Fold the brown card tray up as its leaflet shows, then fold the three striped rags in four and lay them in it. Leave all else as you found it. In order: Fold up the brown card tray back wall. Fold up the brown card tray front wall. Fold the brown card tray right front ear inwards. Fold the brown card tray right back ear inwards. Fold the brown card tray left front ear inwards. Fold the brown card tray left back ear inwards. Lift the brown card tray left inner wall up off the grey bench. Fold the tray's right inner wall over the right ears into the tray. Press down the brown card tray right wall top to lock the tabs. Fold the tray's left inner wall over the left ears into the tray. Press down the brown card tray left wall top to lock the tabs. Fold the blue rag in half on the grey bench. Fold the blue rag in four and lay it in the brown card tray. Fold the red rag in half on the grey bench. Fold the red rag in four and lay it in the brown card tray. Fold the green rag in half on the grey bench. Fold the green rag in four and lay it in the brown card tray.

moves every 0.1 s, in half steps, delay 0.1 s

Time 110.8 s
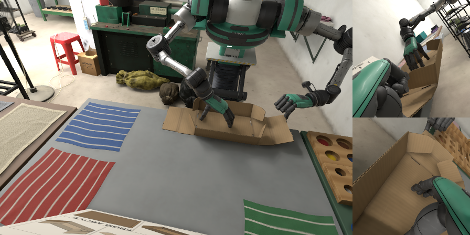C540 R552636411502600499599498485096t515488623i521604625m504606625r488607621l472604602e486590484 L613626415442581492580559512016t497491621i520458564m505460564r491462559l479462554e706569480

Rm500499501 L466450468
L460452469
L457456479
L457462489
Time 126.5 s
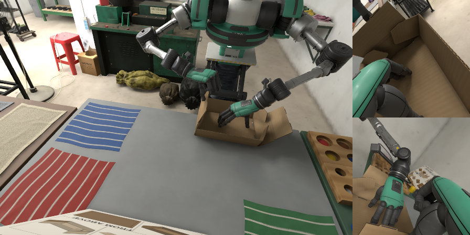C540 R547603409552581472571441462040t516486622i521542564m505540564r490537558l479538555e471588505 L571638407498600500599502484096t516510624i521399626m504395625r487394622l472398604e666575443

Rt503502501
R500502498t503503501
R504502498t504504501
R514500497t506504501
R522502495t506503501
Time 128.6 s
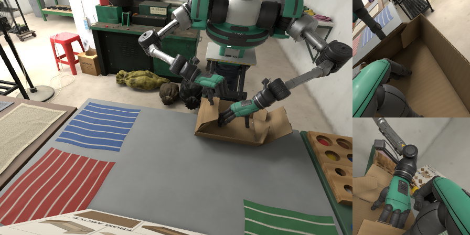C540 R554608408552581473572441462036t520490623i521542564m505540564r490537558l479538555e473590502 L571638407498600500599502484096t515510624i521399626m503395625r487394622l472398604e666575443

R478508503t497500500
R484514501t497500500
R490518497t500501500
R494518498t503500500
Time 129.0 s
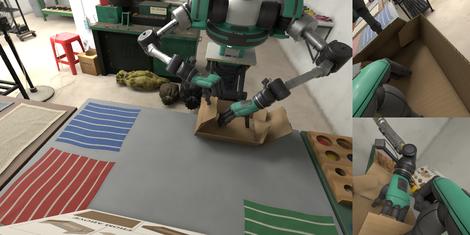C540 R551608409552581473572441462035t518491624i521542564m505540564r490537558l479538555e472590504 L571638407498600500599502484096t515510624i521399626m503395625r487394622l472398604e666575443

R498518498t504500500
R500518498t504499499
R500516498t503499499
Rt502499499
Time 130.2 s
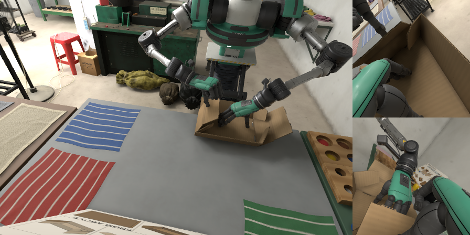C540 R550611409552581473572442462034t521492624i521542564m505540564r490537558l479538555e473591504 L571638407498600500599502484096t515510624i521399626m503395625r487394622l472398604e666575443

R490464503
R472456506t501500500
R451466511500496500500
R435486514500492500500t500502501
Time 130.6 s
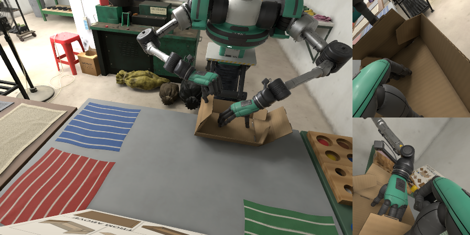C540 R547605410552581473572441462036t521490623i521542564m505540564r490537558l479538555e470588506 L571638407498600500599502484096t516510624i521399626m503395625r487394622l472398604e666575443

R427500513502490502500
R435510512502492502500e493498518
R447512509502492502500t494501500
R457514509502492502500t489502499
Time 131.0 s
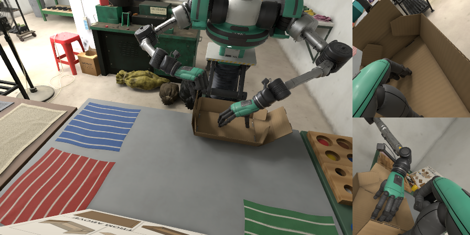C540 R533604413552582476575442466034t521492624i521542564m505540564r490537558l479538555e468587510 L571638407498600500599502484096t515510624i521399626m503395625r487394622l472398604e666575443

R459514507502492504500t489502499
R459516507502492504500t492502499
R461516507504492504500
R461516507504492504500t498500500
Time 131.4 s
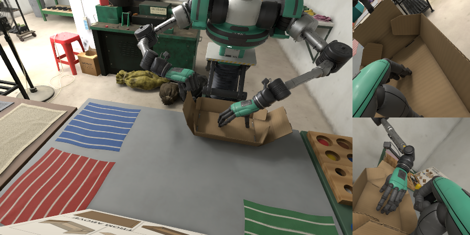C540 R525607415551583479578445470032t508494623i521542564m505540564r490537558l479538555e467586511 L571638407498600500599502484096t515510624i521399626m503395625r487394622l472398604e666575443

R459518507502492504500
R447520507502490506500
R442520504503488508500
R460514501
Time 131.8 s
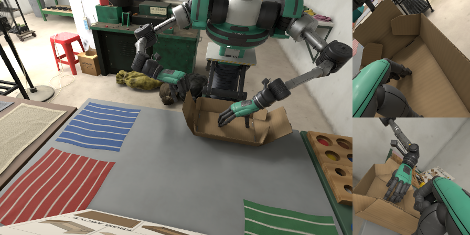C540 R516611418550585484581448474033t507493623i521542564m505540564r490537558l479538555e467585510 L571638407498600500599502484096t515510624i521399626m503395625r487394622l472398604e666575443

R484506499
hold
R500500498
hold
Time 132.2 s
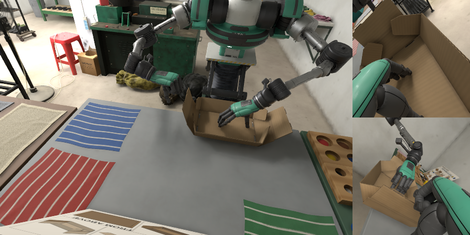C540 R512612418549586486583449476032t507494623i521542564m505540564r490537558l479538555e467585509 L571638407498600500599502484096t516510624i521399626m503395625r487394622l472398604e666575443

hold
hold
R500502496
hold
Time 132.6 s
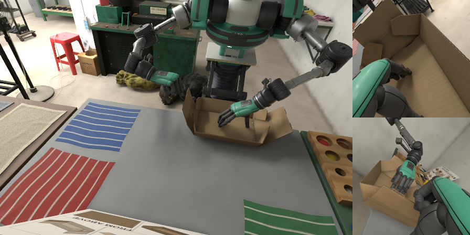C540 R512612418548586486583450476032t507494623i521542564m505540564r490537558l479538555e467585509 L571638407498600500599502484096t516510624i521399626m503395625r487394622l472398604e666575443

hold
hold
R498486500502494504500t508507501i500495525m500501534r500500533l502498526
R496472500501490508500t508513501i500512553m499531561r497533563l497521551
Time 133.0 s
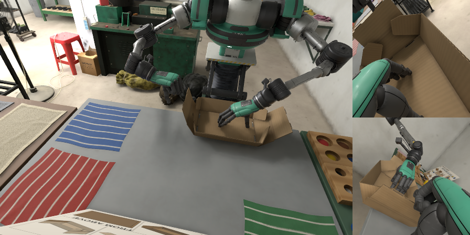C540 R512612418548587487584450477029t509495623i521539568m506538570r491535564l480535559e467584508 L571638407498600500599502484096t516510624i521399626m503395625r487394622l472398604e666575443

R496464500501488510500i500532558r497537558l493539550
R498466500503488510500t502509500
R504470498503492510500t500506500
R510476497503498510500t500505500
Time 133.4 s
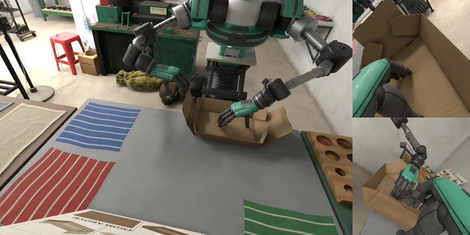C540 R512605418542590492589457483047t515509624i521570625m504571625r488571622l473573609e467581504 L571638407498600500599502484096t516510624i521399626m504395625r487394622l472398604e666575443

R516480497501500510500t500504500
R516484495501500508500t500505500
R512494495502500506500t500508500
R510506497502500504500t500503500i500499499m500499500
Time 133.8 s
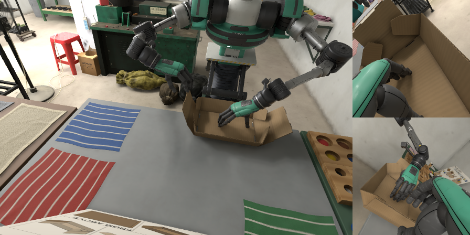C540 R514602418537593493591463482041t515515624i521571626m504571625r488572622l473574609e467580503 L571638407498600500599502484096t516510624i521399626m503395625r487394622l472398604e666575443

R508512497t501514498i500493498m500496499
R506512496500500502500t500504500i500501500m500500501
R504508496t500509499i500498500m500499500
R502504498t500499501i500504501m500503501
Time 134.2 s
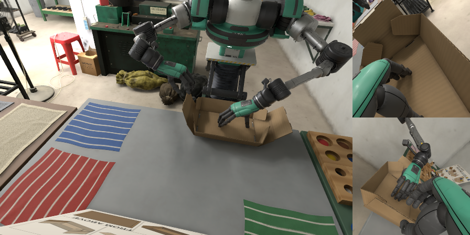C540 R516604417535593493592464482031t515523624i521568625m504570625r488572622l473574609e468580502 L571638407498600500599502484096t516510624i521399626m504395625r487394622l472398604e666575443

hold
hold
hold
R506520496t500499500
R514540495
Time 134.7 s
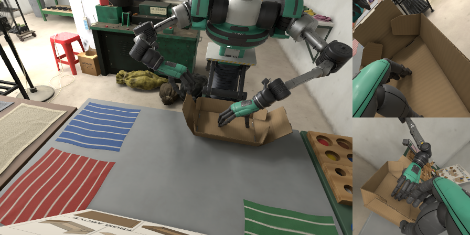C540 R516604417535593493592464482033t515523625i521571625m504572625r488572622l473574609e468580502 L571638407498600500599502484096t516510624i521399626m503395625r487394622l472398604e666575443

R518554495
R516548495
R510532497
hold
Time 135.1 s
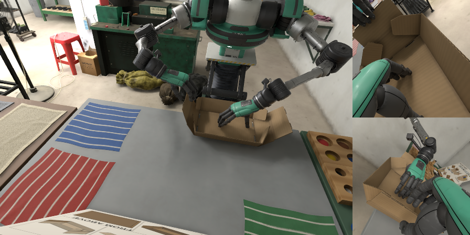C540 R519614417535593493592464482034t515522624i521571625m504572625r488572622l473574609e469584502 L571638407498600500599502484096t516510624i521399626m503395625r487394622l472398604e666575443

hold
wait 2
R500500498t500503500i500497500m500497500r500497500l500497500
Rt500505500i500495500m500495500r500495500l500495500
Rt500505500i500495500m500495500r500495500l500495500
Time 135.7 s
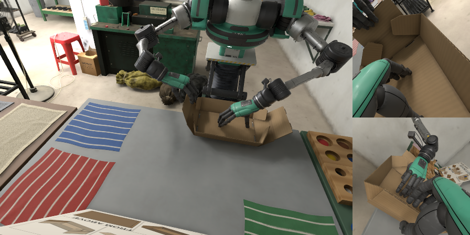C540 R520614417535593493592464482032t515523624i521570625m504570626r488570622l473573609e469584502 L571638407498600500599502484096t516510624i521399626m503395625r487394622l472398604e666575443

Rt500505500i500495500m500495500r500495500l500495500
Rt500504500i500495500m500495500r500495500l500495500
Rt500504500i500495500m500495500r500495500l500495500
Rt500504500i500494500m500494500r500494500l500495500
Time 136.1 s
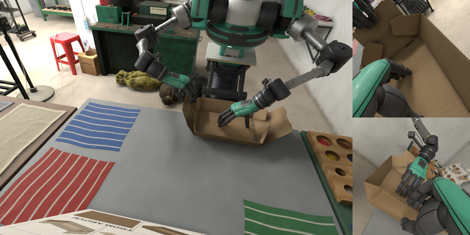C540 R520614416535593493592464482019t515529624i521563626m504564626r488564622l472566609e469584502 L571638407498600500599502484096t516510624i521399626m503395625r487394622l472398604e666575443

Rt500504500i500494500m500494500r500494500l500495500
Rt500505500i500494500m500494500r500494500l500496500
Rt500505500i500494500m500494500r500494500l500495500
Rt499505500i500494500m500494500r500494500l500495500
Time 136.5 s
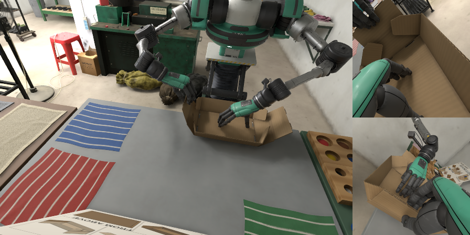C540 R520614416535593493592464482007t516534625i521556626m504557626r488557622l472560609e469584502 L571638407498600500599502484096t516510624i521399626m503395625r487394622l472398604e666575443

Rt499505500i500495500m500494500r500495500l500495500
Rt500505500l500495500
Rt501507498i500495498m500498499r500494499l500493500
Rt502519492i499490496m500496497r500495499
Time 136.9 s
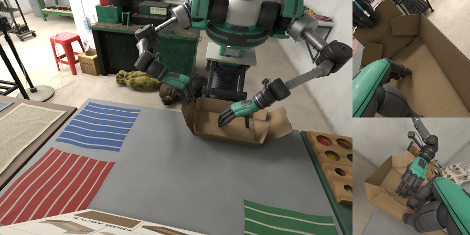C540 R520614417535593493592464482000t515537625i521552626m504552626r487552622l472554609e469584502 L571638407498600500599502484096t516510624i521399626m503395625r487394622l472398604e666575443

Rt504529486i499485493m500493495r501495498
Rt504531484i499484492r501494497
Rt504532485i498483493m500492496l501498499
R502500498502500506500
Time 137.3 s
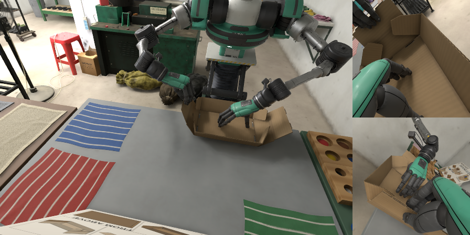C540 R520614417535593493592464483000t515538624i520550625m504551625r487550622l472550609e469584502 L571638407498600500599502484096t516510624i521399626m503395625r487394622l472398604e666575443

R504500496505500516500t504531485
R508500497506502526500
R510502497506502530500
R508504497506502530500
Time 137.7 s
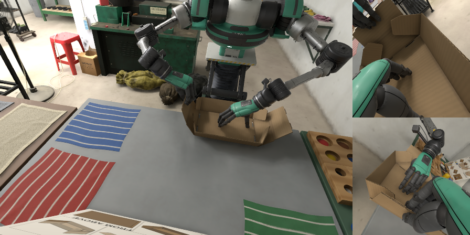C540 R521614416521598496596479481000t516537625i523549625m503550625r487549622l472548608e469581499 L571638407498600500599502484096t516510624i521399626m504395625r487394622l472398604e666575443

R508506497506500528500
R508508497506500528500
R508510497506500530500
R508512499506500530500m502495497
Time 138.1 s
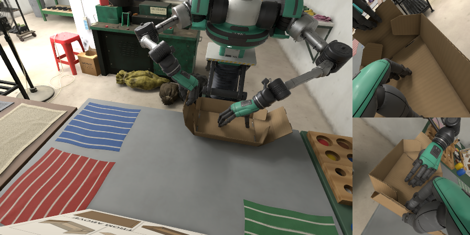C540 R521615416500600500598500481000t516537625i523549625m503550625r487549622l473548608e471578495 L571638407498600500599502484096t515510624i521399626m503395625r487394622l472398604e666575443

R508516499504500526500
R506518496504500524500
R506518498506500524500
R506516498505500520500
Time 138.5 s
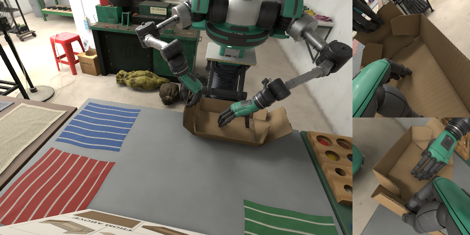C540 R522617416482598503597518481000t516537625i523549625m505550624r487549622l473548608e473577490 L571638407498600500599502484096t515510624i521399626m503395625r487394622l472398604e666575443

hold
Ri496485492m500496498r502495498
hold
hold
